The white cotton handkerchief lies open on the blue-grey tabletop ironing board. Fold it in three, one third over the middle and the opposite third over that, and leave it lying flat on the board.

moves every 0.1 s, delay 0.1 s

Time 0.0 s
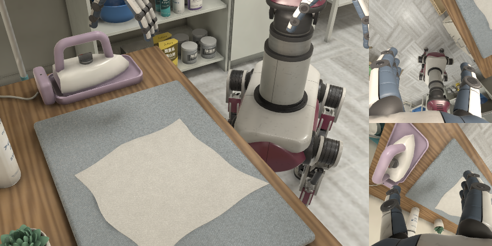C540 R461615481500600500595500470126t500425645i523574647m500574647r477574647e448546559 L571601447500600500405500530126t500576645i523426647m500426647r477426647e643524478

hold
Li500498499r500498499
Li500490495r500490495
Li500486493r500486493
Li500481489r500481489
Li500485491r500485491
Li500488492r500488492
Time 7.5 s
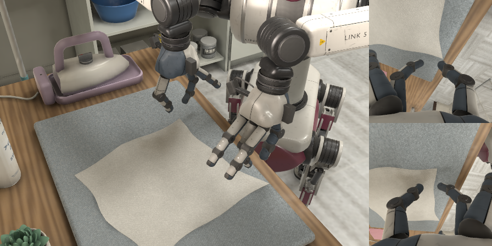C540 R493644446500600500576500565029t500476645i523603629m500522646r477603629e449583512 L533644401488597481575521563028t500524645i523398629m500478647r477398629e615587436

hold
hold
R500507499 L499508500503499498500
R501518498 L497519500508499495500
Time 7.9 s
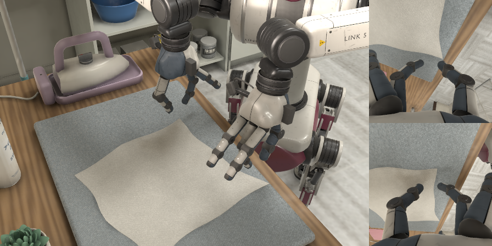C540 R493645445500600500576500565029t500476645i523603629m500522646r477603629e449583512 L533645400489598481575521563028t500524645i523398629m500478647r477398629e615587436

R501526497 L496527499511500493500
R501527497 L496529499510500493500
R501523499499499501500 L498525500508500495500
R500519500 L499520501506500497500
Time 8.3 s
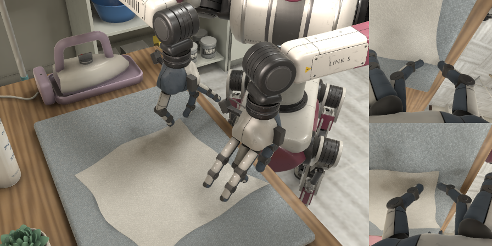C540 R494655444500600500576500565029t500476645i523603629m500522646r477603629e449586509 L531655401498600495576505565028t500524645i523398629m500478647r477398629e607594435

R500513500499500501500 L500514500503500498500
R500507500 L500509499
R500504500 L500506500
R500504499
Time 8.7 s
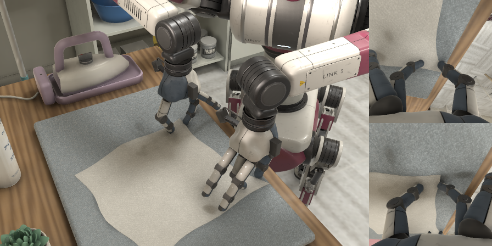C540 R494659444498600498576502565029t500476645i523603629m500522646r477603629e449588509 L531659401500600499576501565028t500524645i523398629m500479646r477398629e604598434

R500505499 L500505500m500498501
L500505500501500500500
Lt500500501
hold
Rm500500501
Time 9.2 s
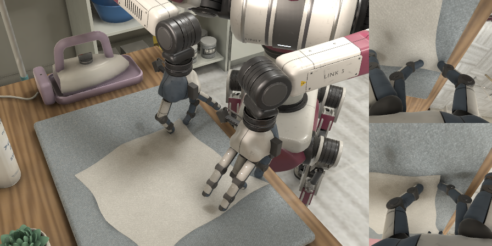C540 R494659444498600498576503565029t500476645i523603629m500522646r477603629e449588508 L531659401499600499576501565028t500524644i523398629m500478646r477398629e604598434

Lt500501501
hold
Rt500505500m500496501 Lt500496501m500503501
Lt500495500m500504500
Rm500496500 Lt500495500
Rt500506500m500495500 L499506499t500494500m500501500
Rt500501500m500495500 Lt500494500
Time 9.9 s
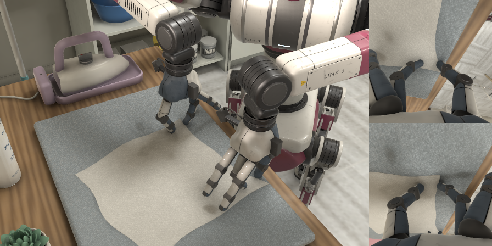C540 R494659444498600498576502565026t500477645i523603629m500521647r477603629e449588508 L532659401499600500576501565026t500521645i523398629m500478647r477398629e604598434

Rm500495500 Lt500494500
Rm500495500 Lt500493499
Rm500495500 Lt500493499m500501500
Rm500495500 Lt500494499
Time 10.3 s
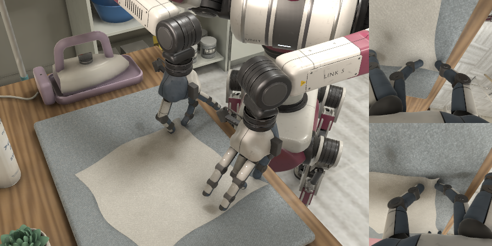C540 R494659444498600498576503565021t500477645i523603629m500516646r477603629e449588508 L532659401500600500576500565023t500518646i523398629m500477647r477398629e604598434

Rm500495500 Lt500494500
Rm500495500 Lt500495500
Rm500495500 Lt500495500
Rm500495500 Lt500494500
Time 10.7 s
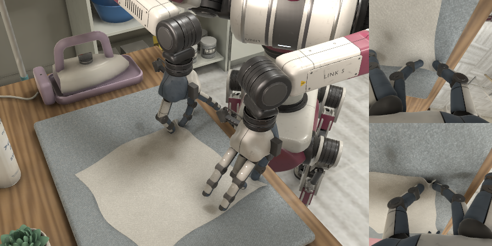C540 R494659444498600498576503565015t500477645i523603629m500510646r477603629e449588508 L532659401499600500576501565017t500513645i523398629m500477647r477398629e604598434

Rm500495500
Rm500495500 Lt500494500
Rm500495500 Lt500494500
Rm500495500 Lt500494500
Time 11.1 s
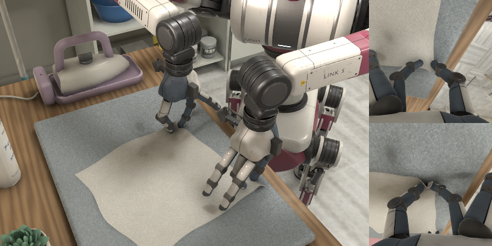C540 R494659444498600498576503565010t500477645i523603629m500505647r477603629e449588508 L532659401499600500576501565014t500509645i523398629m500477647r477398629e604598434

Rt500507498i500498502m500492496r500498502 Lt500496498m500505499
Rt500513496i500494505m500485491r500494505 Lt500491495i500504503m500515495r500504503
Rt500518494i500494505m500481488r500494505 Lt500487493i500506505m500523492r500506505
R501503501t500516495i500494505m500485491r500494505 L500504500t500487493i500506505m500523492r500506505
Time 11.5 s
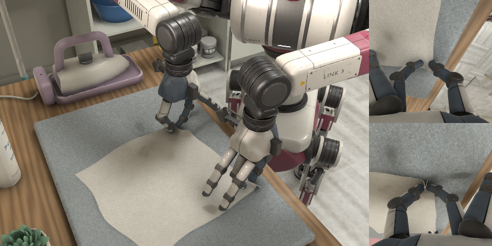C540 R494659444498600498576503565000t500479644i523601631m500497644r477601631e449588508 L531659401499600500576501565007t500504644i523399630m500479646r477399630e604598434

R501500501i500494505r500494505e499503499 L500500500t500490495i500506505r500506505
R500496501i500494505r500494505e496507500 L500496500i500507505r500506505
R500492500i500493505r500493505e497505500 L500492500i500507504r500507504
R500490500i500496503m500484490r500496503e499503499 L501490500t500490495i500507504r500507504
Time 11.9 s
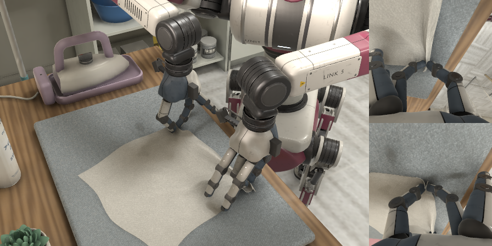C540 R494659444498600498576502565000t500481645i523594637m500497644r477594637e448589508 L531659401499600500576501565000t500500642i523406636m500483645r477406636e604598434

Li500507504m500519492r500507504
Rt500515494i500499501r500499501 L500501500i500506504r500507504
R499502499 Li500506503r500507504
Li500506503r500507503
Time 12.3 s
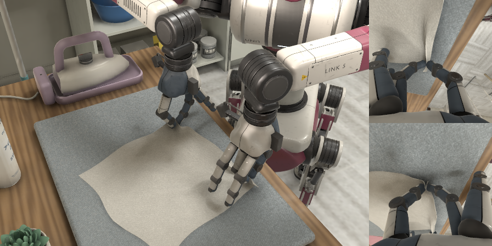C540 R494656444498600499576502565000t500481645i523590640m500498644r477590640e447590508 L531656401499600500576501565000t500500643i523415641m500483645r477415641e604597435

Li500506503r500505503
hold
Lr500502501
hold
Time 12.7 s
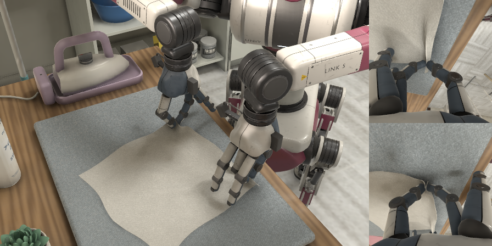C540 R494656444499600499576502565000t500481645i523589640m500498644r477589640e447590509 L531656401499600500576501565000t500500643i523422645m500483645r477421645e604596435

R499500504501499500500 L500501505500499500500
R496501514501496500500e488513509 L500501519500496500500
R492500524500494500500e480523517 L500500533500493499500
R490500528500493499500e478528520 L499499540500493499500
